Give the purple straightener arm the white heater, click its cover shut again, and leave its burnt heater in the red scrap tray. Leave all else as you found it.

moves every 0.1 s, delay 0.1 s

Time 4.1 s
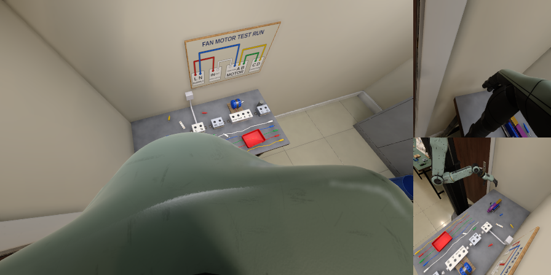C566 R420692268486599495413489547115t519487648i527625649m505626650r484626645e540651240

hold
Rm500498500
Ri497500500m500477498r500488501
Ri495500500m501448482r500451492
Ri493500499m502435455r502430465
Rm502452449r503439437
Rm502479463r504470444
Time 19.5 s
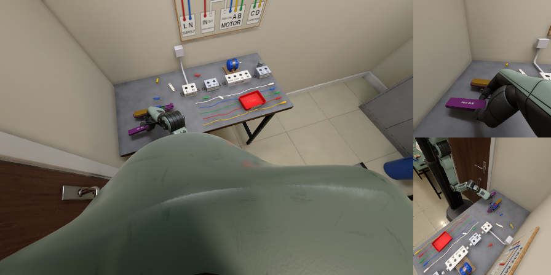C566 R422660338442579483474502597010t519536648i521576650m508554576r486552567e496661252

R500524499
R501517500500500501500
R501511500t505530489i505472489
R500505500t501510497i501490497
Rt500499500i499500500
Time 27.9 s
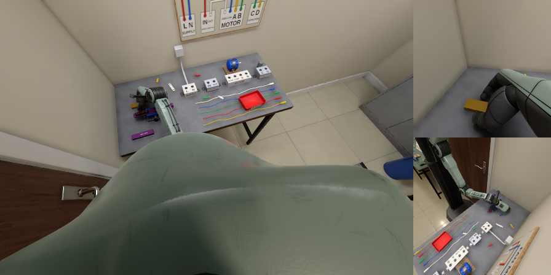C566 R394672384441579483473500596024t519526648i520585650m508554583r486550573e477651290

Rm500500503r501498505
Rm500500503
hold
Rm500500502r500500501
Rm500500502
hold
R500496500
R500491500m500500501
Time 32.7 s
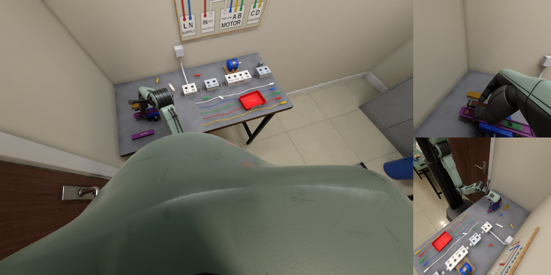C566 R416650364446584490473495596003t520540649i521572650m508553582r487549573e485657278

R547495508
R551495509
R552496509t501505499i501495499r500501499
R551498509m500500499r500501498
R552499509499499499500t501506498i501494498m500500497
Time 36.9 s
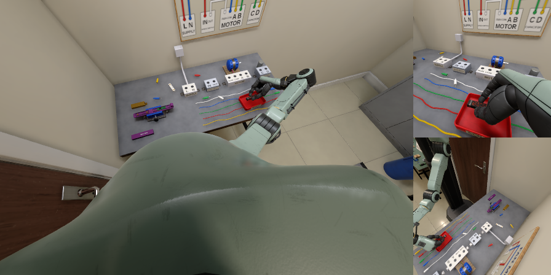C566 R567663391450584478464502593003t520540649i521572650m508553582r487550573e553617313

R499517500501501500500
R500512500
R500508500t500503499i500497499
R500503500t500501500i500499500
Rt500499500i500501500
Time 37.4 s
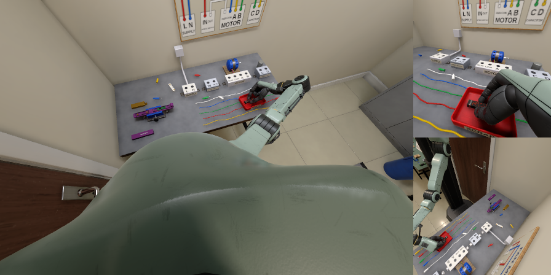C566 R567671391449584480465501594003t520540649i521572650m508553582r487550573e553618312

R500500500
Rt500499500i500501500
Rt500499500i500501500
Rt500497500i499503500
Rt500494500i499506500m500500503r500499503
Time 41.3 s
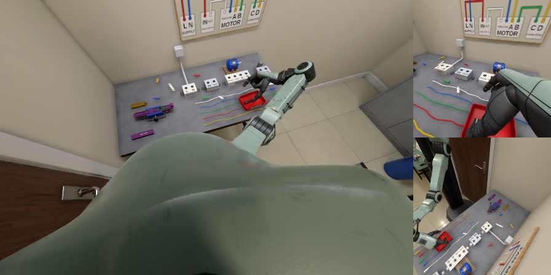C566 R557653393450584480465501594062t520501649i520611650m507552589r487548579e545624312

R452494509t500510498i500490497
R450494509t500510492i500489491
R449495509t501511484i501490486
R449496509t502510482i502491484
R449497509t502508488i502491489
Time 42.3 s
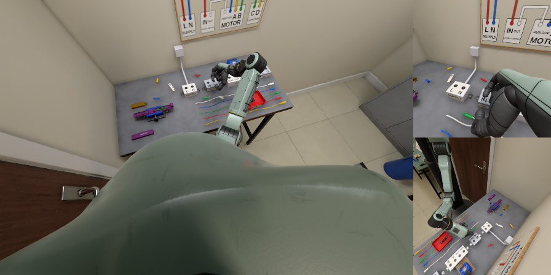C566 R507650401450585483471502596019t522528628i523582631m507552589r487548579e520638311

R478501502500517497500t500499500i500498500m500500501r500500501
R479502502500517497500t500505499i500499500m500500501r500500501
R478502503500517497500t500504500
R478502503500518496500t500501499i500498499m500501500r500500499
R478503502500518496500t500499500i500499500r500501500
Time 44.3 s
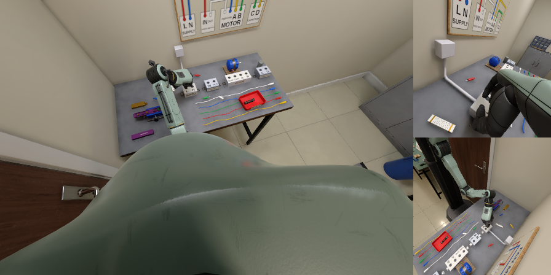C566 R462659409488595530586495551014t522533628i523580630m508553590r487548580e475645302

R469521506
R476518504
R484512502
R491506501
R496503501
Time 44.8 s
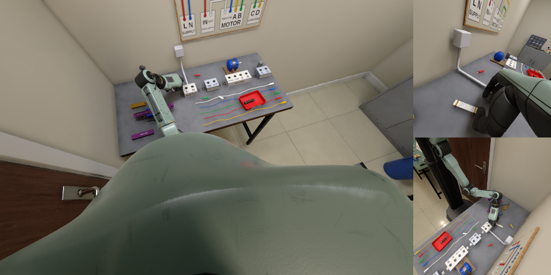C566 R447669412490595530587494549014t522533628i523580630m508553590r487548580e468642303

hold
hold
hold
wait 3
R499502502
R497504505
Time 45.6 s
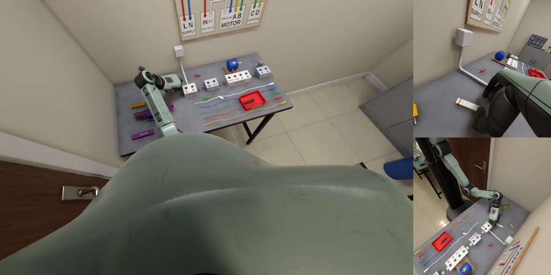C566 R446669412490595530587494549014t522533628i523580630m508553590r487548580e467642303

R495508508499500500500
R493511510
R494512510
R495512507
R497510505
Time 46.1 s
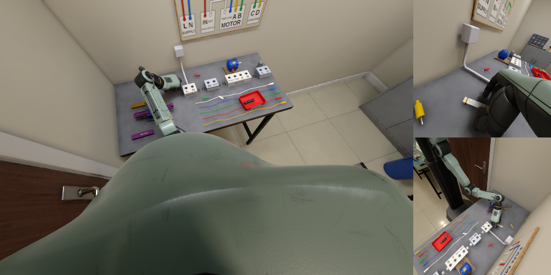C566 R443675417490595529587494549014t522533628i523580630m508553590r487548580e465639307

R498506503
R499503502
hold
hold
Rt500501501i500498500
Rt500504501i500495500
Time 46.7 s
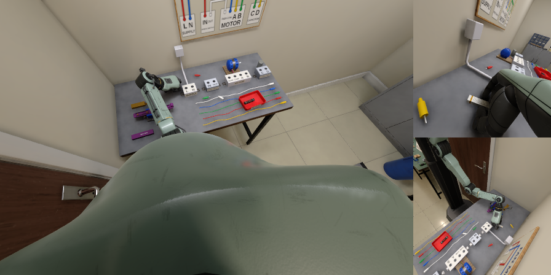C566 R442677418489595529587494549014t522533628i523580630m508553590r487548580e465638308

hold
Rt500504500i500495500
Rt500502500i501495500
Ri501495500
Rt500502500i501495500
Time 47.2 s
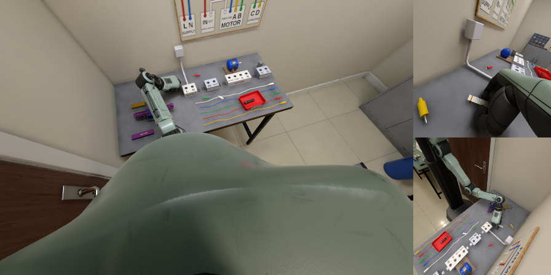C566 R442677418489595529587494549006t522538628i524573631m508553590r487548580e465638308

Rt500502500i500495500
Rt500498500i500499500
Rt500500499i500498498m500500499r500500499
Rt501503498i501496497m500499496r500500496
hold
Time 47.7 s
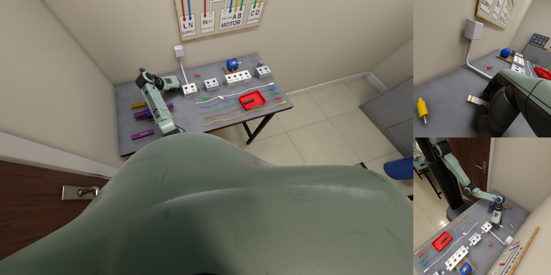C566 R442677418489595529587494549005t522538628i524570630m508553589r487549579e465638308

Rt500505499i500496499m500500496r500500496
Rm500500496r500500497
Rt500502500i500498500r500500497
Rm500500496r500500497
Rr500501498
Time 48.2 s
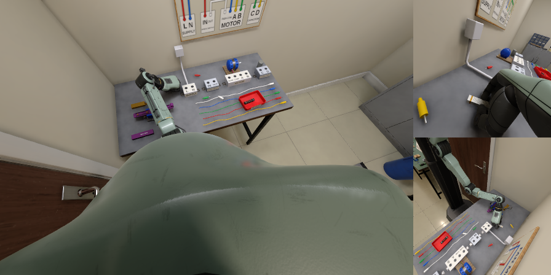C566 R442677418490595529587494549003t522538628i524570631m508552583r487549573e465638308

R500500500
R500496500
R500491500
R500482500
R500475500
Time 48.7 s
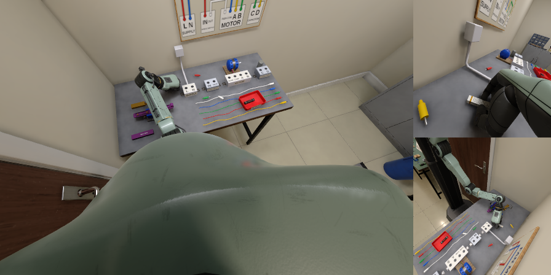C566 R443673418490595529587494549004t522538628i524570631m508552581r487549572e465638308

R499471499
R497471496m500500501r500500501
R493472490
R490475484
R484480474
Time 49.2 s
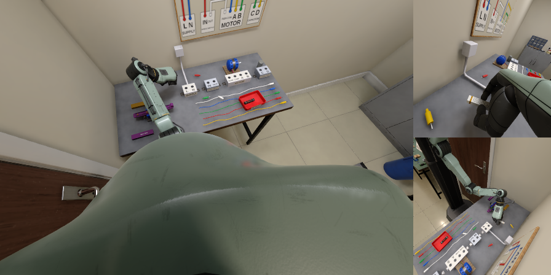C566 R440659415489595530587494549004t522538628i524570631m508552581r487549573e463636309

R478485466t500503499i501497498m500501499r500500499
R474489460i501496498m500501498r500501498
R473492458t500504499m500501497r500501497
R476494463499496500500m500501497r500501497
R482497471499491499500t501505498i501495498m500501497
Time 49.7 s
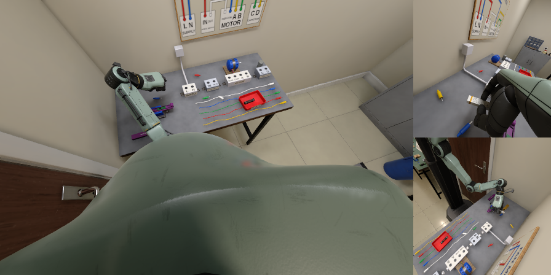C566 R428652395489595530586494550004t522538628i525569631m508553579r487550570e458640300

R487498479499486499500r500501498
R491499485499483499500t501506498i501494497
R492499488499482499500m500500499
R492500488499482499500t500505499i500495498
R492500487500482499500t500504499i500496498
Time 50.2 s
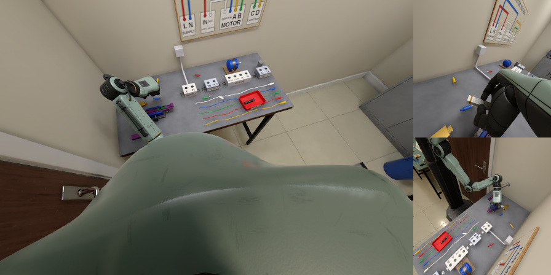C566 R421651384483595525568493573004t522539628i525569631m508554576r487551568e460646292

R492500487500482500500t500502499i500497499m500499501r500500501
R492500487499482500500m500499503r500499502
R493500488499482499500m500499504r500499503
R492500488500482499500r500499503
R492501488499482499500m500500503
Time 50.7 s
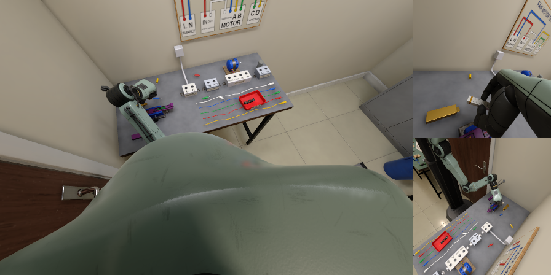C566 R416651376478596516536492593004t522538629i524569631m508553580r487550571e467651285

R492500488499482499500
R492500487500482500500t501503499
R492501487500482500500
R492501488499482499500
R493501490499482499500t500503499r500499501
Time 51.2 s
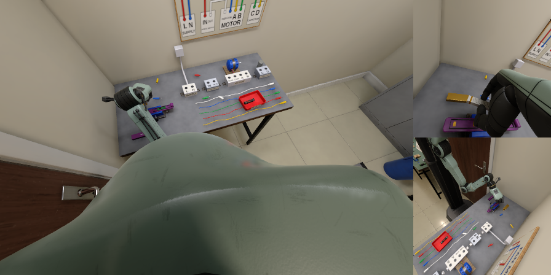C566 R412651370475597508505493600004t522538629i524569631m508553581r487550572e471653282

R494501492499483500500
R496502494499486500500
R497503496500489499500
R496508495500493500500
R496515493
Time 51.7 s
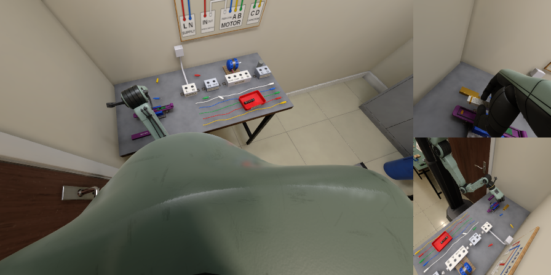C566 R409653365476597501478494597004t522538629i524569631m508553581r487549573e473653282

R497520495
R499521498
R500516500
R501511500
R500506500
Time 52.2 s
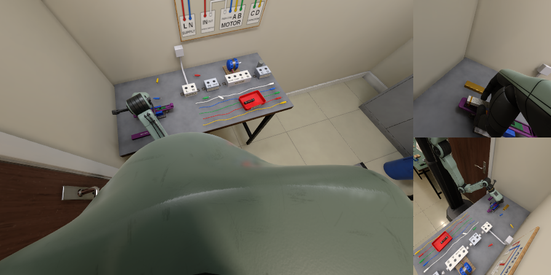C566 R408662364476597500477494597004t522538629i524569631m508553581r487549573e477656277

hold
hold
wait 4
R501501500499501500500
R502503499499502501500
R501504500
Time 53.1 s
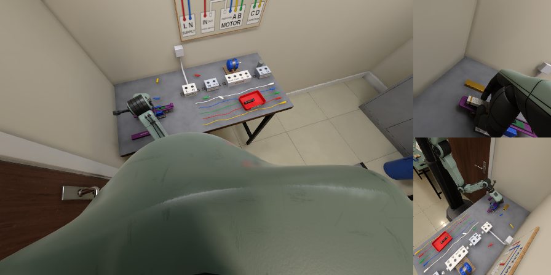C566 R408664364475597500478495597004t522538629i524569631m508553581r487549573e477656277

R501503500500501500500
R500502500
R500503500
hold
R499501500
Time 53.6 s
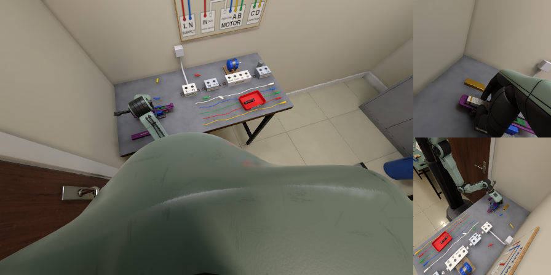C566 R408666364475597500479495598004t522538629i524569631m508553581r487549573e478656276

R498501500
hold
R499500499
hold
R500500500
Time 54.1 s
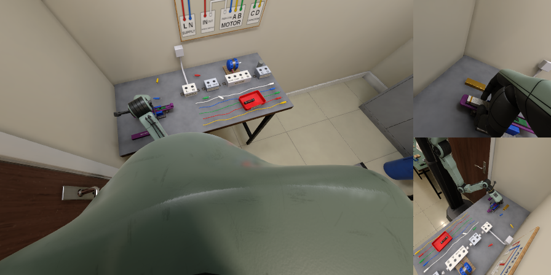C566 R408666363475597500479495598004t522538629i524569631m508553581r487549573e478656275

hold
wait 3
Rt500502500i500498499
Rt500500499i500499500
Rt500499500i500501500
Rt500499500
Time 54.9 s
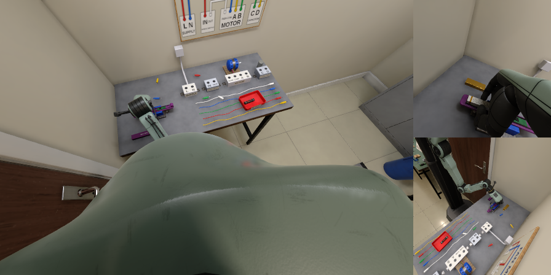C566 R408666364475597500479495598005t522538628i524570631m508553581r487549573e478656276

Rt500499500i500501499
Rt500498500i500502500
Rt500494500i499506499
Rt501493500i499510500m500500503r500499503
Rt500496500i499508500r500499505
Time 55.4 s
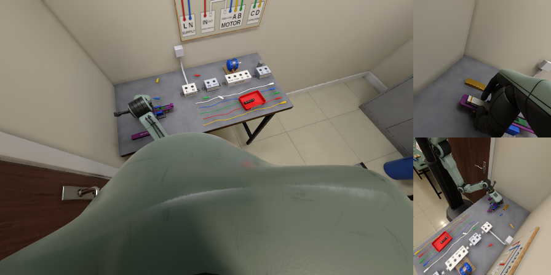C566 R408666364475597500479495598009t522535629i524573631m508553582r487549573e478656276

Rt501500500m500499506r500499505
R500498500t500502500i500501500m500500505r500500504
R500495500t500502500m500500504
R501489501m500500502
R503484502r500500501
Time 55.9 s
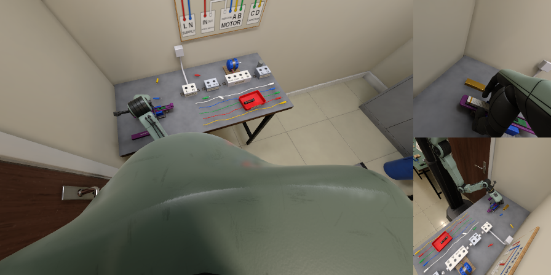C566 R408664364475597500479495598015t522532629i523580631m508553589r487548579e477656277

R506483505498498503500
R510485510496497507500
R514485514495496510500
R517484516495495511500
R517485515495496511500
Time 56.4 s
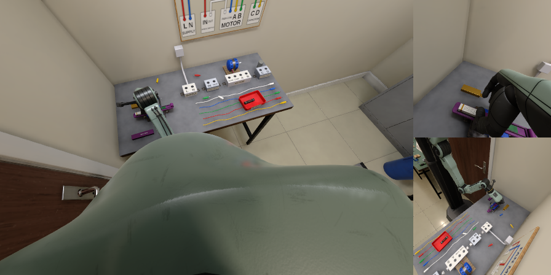C566 R412656367466594494475497597015t522533629i523580631m508552589r487548580e478655282

R514488512495496509500
R510492509497497507500
R506494507498499504500
R503497503499500502500
R501499501
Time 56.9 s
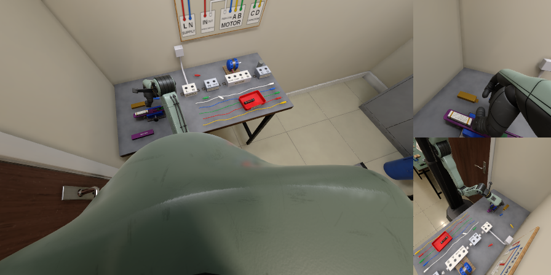C566 R418650373453587485470500595015t522533629i523580631m508552589r487548580e482653289

hold
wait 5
Rt500499501i499501502
Rt501492510i498510512
Rt500476519i496527518
Rt499466519i497536515
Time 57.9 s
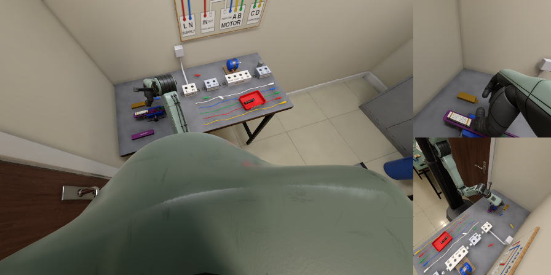C566 R418650373453587485470500595018t522531631i522583635m508552589r487548580e482653289

Rt498465509i499530506
Rt498478501i501518499
Rt498488497
hold
Rt499498499
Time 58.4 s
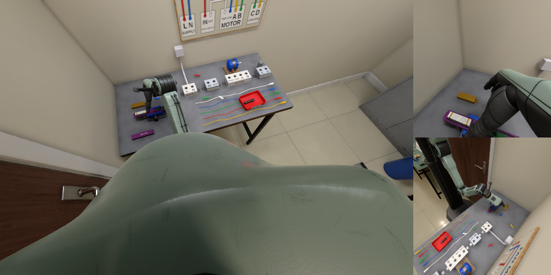C566 R418650373453587485470500595080t520489648i520624649m508552589r487548580e482653289

hold
R499501501t500509502i500492502
R496502503499500501500t500512502i499489502
R492504506499500502500t500514501i499487501
R487507510499501504500t500512500i500488500
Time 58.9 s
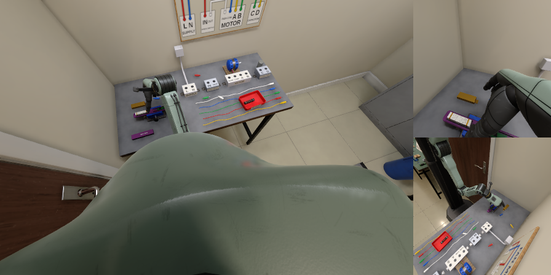C566 R417651374452586484470500595069t520496649i519616650m508552589r487548580e482652290

R484509513499501505500t500510500i500490500
R482510515499501505500t500510500i500491500
R481512515499502506500t500510500i500490500
R482515514499502506500t500511500i500490500
R485517512499501505500t500510500i500490500
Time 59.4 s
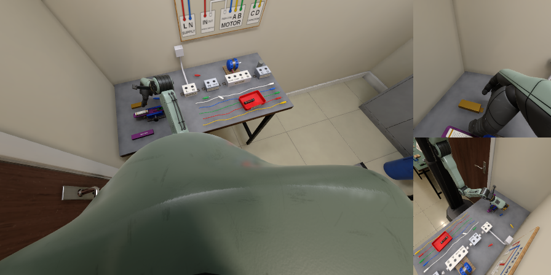C566 R408655381444581483471500596047t520511649i519601650m508552589r487548580e480651292

R488518509t500510500i500490500
R492517506t500509500i500495500
R495512503t500502500i500494500
R498507501t500503500
Rt500501499i500496499
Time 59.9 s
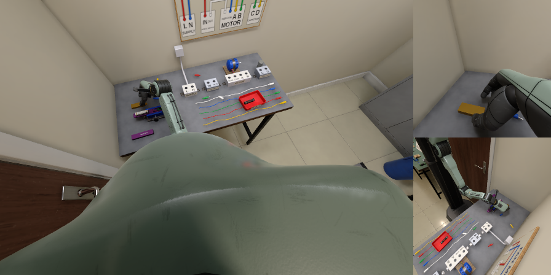C566 R402664385441579482472500596027t519525649i520589650m508552589r487548580e479651293

Rt501507499i501492499m500500498r500500497
Rt500502500i500499500m500500501r500501500
Rt500501500i500498500m500501500r500501500
Rt499498500i499503500m500500502r500500502
hold
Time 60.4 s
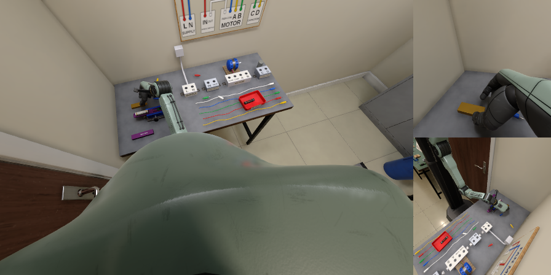C566 R402665386441579483472500596022t520527648i520585650m508552589r487549580e479651292

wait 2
R497502500
R494504499
R490507498
R487510497500501500500
R488512497
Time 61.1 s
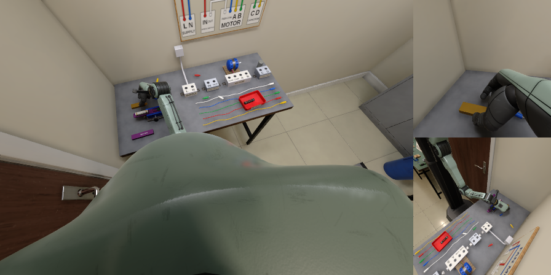C566 R398667385441579483472500596023t519527648i520586650m508552590r487548580e478651292

R491513497
R494510498
R496507499
hold
hold
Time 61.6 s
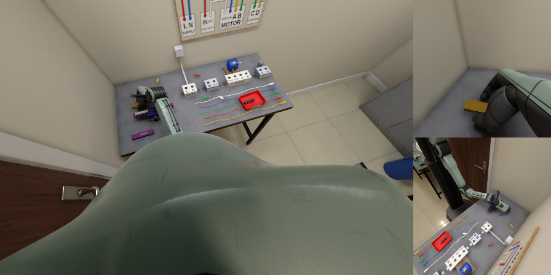C566 R394672384441579483473500596023t519527648i520586650m508552590r487548580e477651290

Rt500501500i500499500
Rt500504500i500496500
hold
Rt500504500i501496500
Rt500503500i501496500
Ri500496500
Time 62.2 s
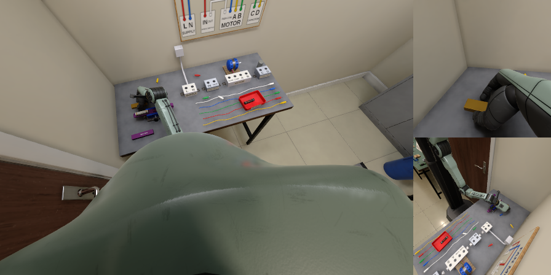C566 R394673384441579483473500596017t520531648i520582650m508552590r487548580e477651290

Rt500503500i500496500
Rt499503500i500496500
Rt499503500i500496500
Rt499500500i500499500
Rt500504499i501495499m500500498r500500498
R500501500t500509498i501491497m500499496r500500496
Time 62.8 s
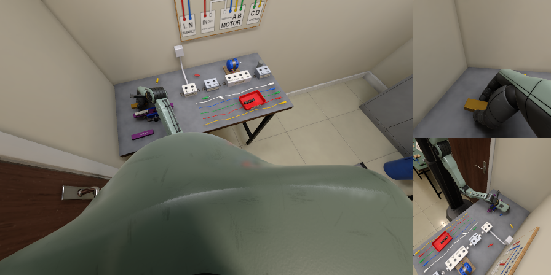C566 R394672384441579483473500596013t520533649i521577650m508552590r487548580e477651290

Rt500508498i501492498
Rt500506499i500495499m500500496r500500496
Rm500500496r500500497
Rm500500496r500500497
Rt500507499i501494499m500500496r500500497
